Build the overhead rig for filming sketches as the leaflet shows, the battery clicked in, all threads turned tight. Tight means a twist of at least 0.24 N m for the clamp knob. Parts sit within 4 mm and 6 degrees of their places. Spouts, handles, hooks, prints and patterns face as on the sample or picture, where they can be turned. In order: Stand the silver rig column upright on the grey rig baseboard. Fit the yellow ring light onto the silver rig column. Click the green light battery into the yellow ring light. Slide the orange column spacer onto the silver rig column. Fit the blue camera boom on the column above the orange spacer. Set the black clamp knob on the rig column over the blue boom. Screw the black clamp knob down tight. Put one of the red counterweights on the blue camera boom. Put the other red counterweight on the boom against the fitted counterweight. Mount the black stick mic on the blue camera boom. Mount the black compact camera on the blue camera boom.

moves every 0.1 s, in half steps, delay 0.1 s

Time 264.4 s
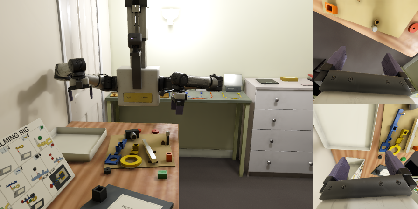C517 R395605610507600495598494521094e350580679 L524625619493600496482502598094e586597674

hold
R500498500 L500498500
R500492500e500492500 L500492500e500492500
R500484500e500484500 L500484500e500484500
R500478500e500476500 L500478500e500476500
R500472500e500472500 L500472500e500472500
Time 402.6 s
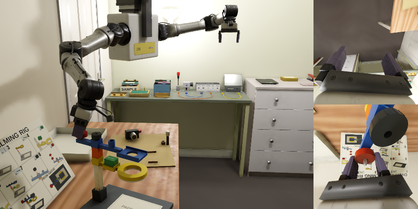C517 R421610497467594499507501400045e400541566 L607535684499600492407502537094e593507766

hold
R500502500
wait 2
R500502500500500500523
hold
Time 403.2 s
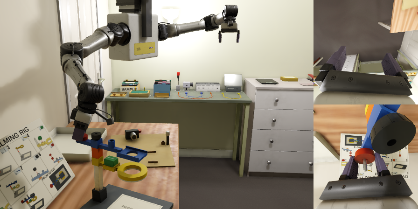C517 R421612497467594499507502400045e400542566 L607535684499600492407502537094e593507766

hold
hold
hold
hold
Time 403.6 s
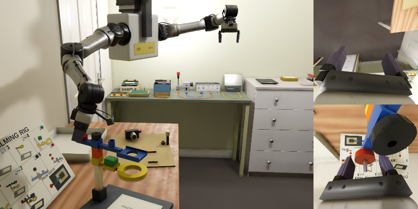C517 R421612497467594499507502400068e400542566 L607535684499600492407502537094e593507766

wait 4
R504488501
R512470501
R517448504
R515434513
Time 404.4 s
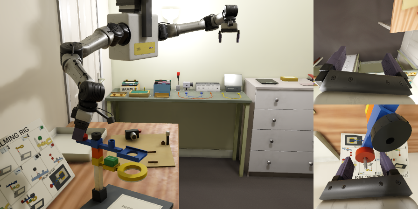C517 R422609497467594499507501400068e400541566 L607535684499600492407502537094e593507766

R519434537500502500500
R524444569501506498500
R529466597501510498500
R529488611501514498500
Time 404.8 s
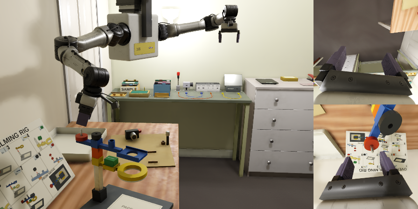C517 R427595507467595500504501400068e390530569 L607535684499600492407502537094e593507766

R531506615501516498500
R531516615499518497500
R529522614499518497500
R528526616501518498500
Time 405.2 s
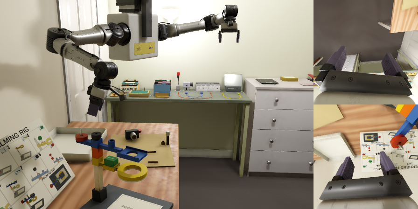C517 R433596530468595502493500400068e383523572 L607535684499600492407502537094e593507766

R529532614501518498500
R531534612501518498500
R529536611501518498500
R529538611502520497500
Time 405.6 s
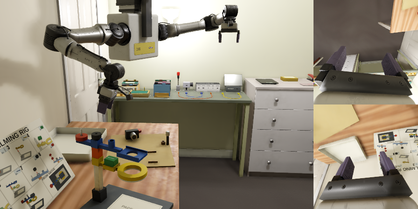C517 R438601551469595505482499402068e382522573 L607535684499600492407502537094e593507766

R529540611501520498500
R529542611501518498500
R528542608501518498500
R527542607501518498500
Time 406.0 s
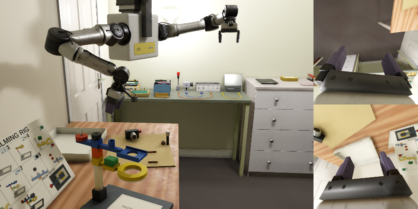C517 R444610576472596510468500405068e385529571 L607535684499600492407502537094e593507766

R528542606500518500500
R529544607500518500500e536564490
R529546607501518498500
R529546604501518498500
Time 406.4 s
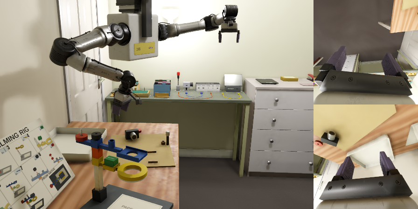C517 R449620599474596513456500410068e392543570 L607535684499600492407502537094e593507766

R525548606500518500500
R526548604500518500500
R526548604500518500500
R526546604502518501500
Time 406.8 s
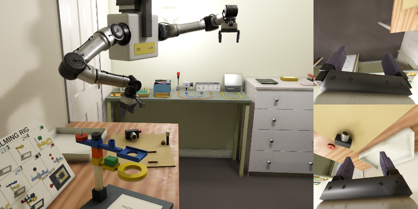C517 R455629620476596516445500417068e401562573 L607535684499600492407502537094e593507766

R525548606502518501500
R525548606500518500500
R523548605500518500500
R524548603502518501500
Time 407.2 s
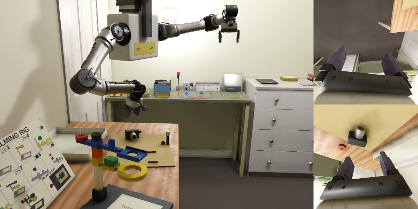C517 R460639642478596519434500425068e410582583 L607535684499600492407502537094e593507766

R524550601502516501500
R523552602500514500500e537572571
R522554599500512500500e536564572
R522552592501510498500e532556570
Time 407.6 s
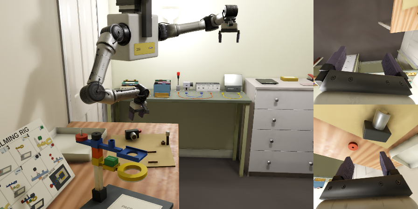C517 R464650664479595522426500432068e417597598 L607535684499600492407502537094e593507766

R516546576
R509538554500502500500
R504524529
R502510511
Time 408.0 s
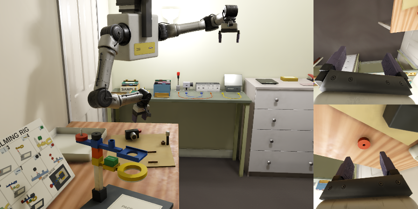C517 R467659678480595523424500435068e421604608 L607535684499600492407502537094e593507766

hold
hold
R495520504
R489540509502500501500
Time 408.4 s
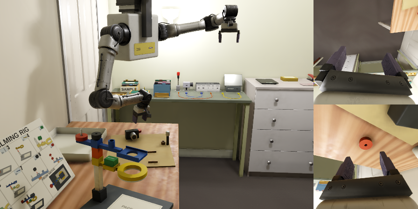C517 R467660679480595523424500435068e421604609 L607535684499600492407502537094e593507766

R484552513
R486552514
R488552514
R489546512
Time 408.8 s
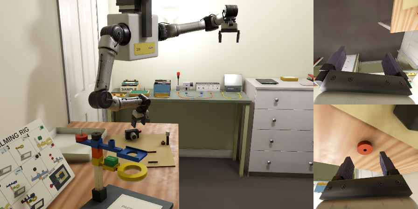C517 R464671681479595524424500435068e420606613 L607535684499600492407502537094e593507766

R492536509
R494526506
R498514503
R500504500
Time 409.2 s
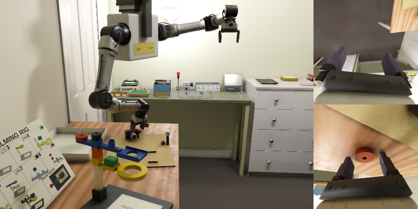C517 R463678683480595524424500435068e420607615 L607535684499600492407502537094e593507766

hold
hold
R500500500500500500472
hold
hold
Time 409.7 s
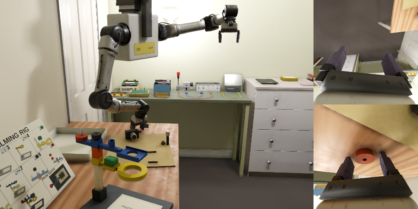C517 R463678683480595524424500435063e420607616 L607535684499600492407502537094e593507766

hold
hold
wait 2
R500500500500500500492
R501486498e502496489
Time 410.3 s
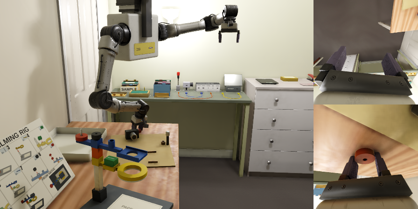C517 R463678683480595524424500435046e420607616 L607535684499600492407502537094e593507766

R501462496e500492483
R497438483500498500500e491484470
R490424464500496500500e484476456
R486420442500492500500e481464439
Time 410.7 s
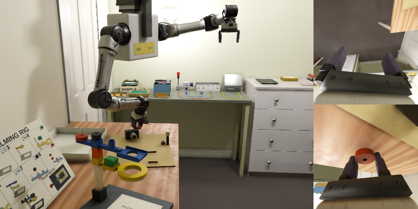C517 R462667679480595523425500434046e418604610 L607535684499600492407502537094e593507766

R483422426500486500500e479454428
R480430414500482500500e479446423
R478438408500478500500
R477442405500476500500
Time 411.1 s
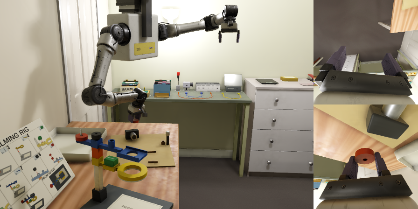C517 R458652662477595521433500426046e414593594 L607535684499600492407502537094e593507766

R477446402500474500500
R478450401500472500500
R477454398500474500500
R477454398502474501500
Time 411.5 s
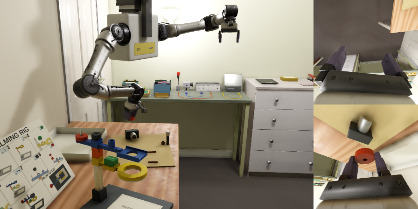C517 R454641642474595516449501414046e408577580 L607535684499600492407502537094e593507766

R476456397502474501500
R477458398500474500500
R477458398498474499500
R476458397500474500500
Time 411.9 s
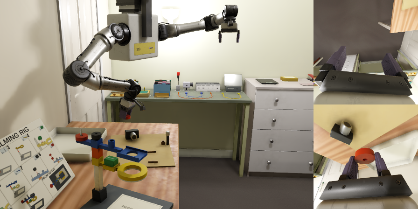C517 R449632621472595512465501406046e399558572 L607535684499600492407502537094e593507766

R474458396500474500500
R477460395500474500500
R477460395500474500500
R475460394500474500500
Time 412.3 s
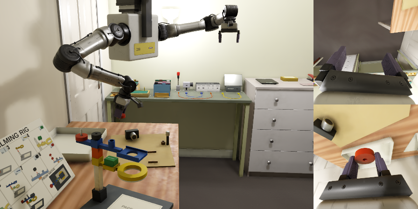C517 R444624599470595507483502401046e391541570 L607535684499600492407502537094e593507766

R474462396500474500500
R475464394500474500500
R475464394500472500500
R475464394500472500500
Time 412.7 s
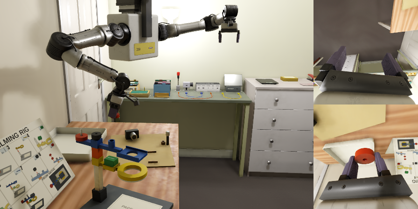C517 R439616577469595501502502400046e384529572 L607535684499600492407502537094e593507766

R475466394499474502500
R476468392499474502500
R476468392500474500500
R476468392498472499500
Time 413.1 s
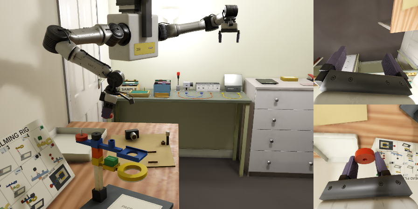C517 R434609555469595496521503402046e381523574 L607535684499600492407502537094e593507766

R476470392498472499500
R476470392500474500500
R476472392500474500500
R477474391500474500500
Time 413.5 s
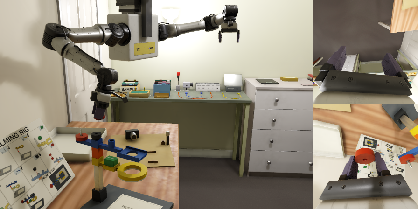C517 R429603532471595490539503408046e381521574 L607535684499600492407502537094e593507766

R477476391499474502500
R477478391499478502500
R478482393500482500500
R479488406500488500500
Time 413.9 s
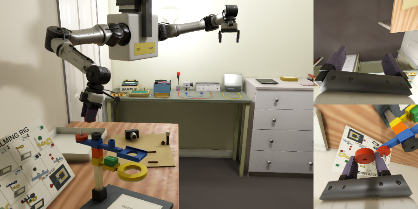C517 R425599510472595486553503415046e385526571 L607535684499600492407502537094e593507766

R484492424497492501500
R489498444
R494502459
R495504475500500500500e519510489
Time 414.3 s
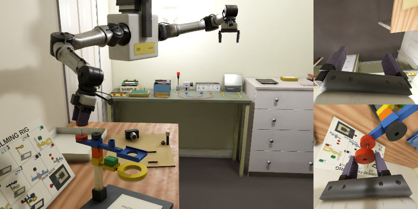C517 R422598497473595485556502417046e390531569 L607535684499600492407502537094e593507766

R498502489e508500496
Re501496498
hold
hold
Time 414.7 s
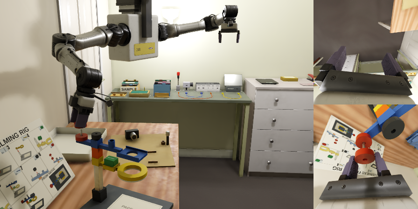C517 R422598495473595485556502417046e391531568 L607535684499600492407502537094e593507766

hold
R502508501499500502500
R503518502498500503500
R502522504
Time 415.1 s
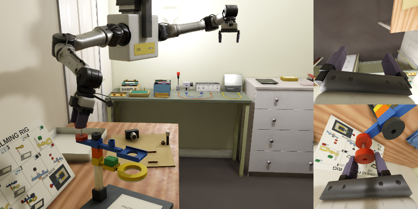C517 R422600496472595484556502417046e392532568 L607535684499600492407502537094e593507766

R502520501
R500522500
R500530500
R500530500
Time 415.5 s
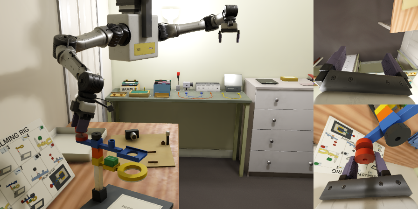C517 R422605496471594484556502417046e393533568 L607535684499600492407502537094e593507766

R500522500
R500510500
hold
hold
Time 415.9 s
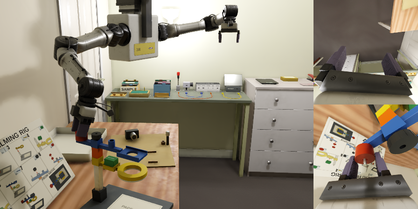C517 R422608496471594484556503417046e394535567 L607535684499600492407502537094e593507766

R500504500499500502515
hold
hold
R502504501
hold
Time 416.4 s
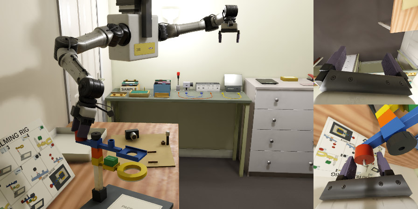C517 R422609496471594483556503417061e394535567 L607535684499600492407502537094e593507766

hold
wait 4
R503488502
R508470506
R518458517
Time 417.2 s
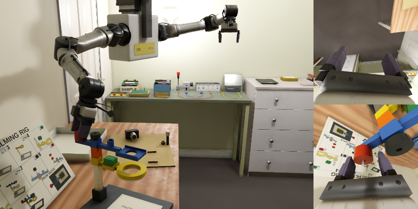C517 R422607496471594483556503417061e393534568 L607535684499600492407502537094e593507766

R528460533499500497500
R541476554498504496500
R551498575497508493500
R559514591498512489500
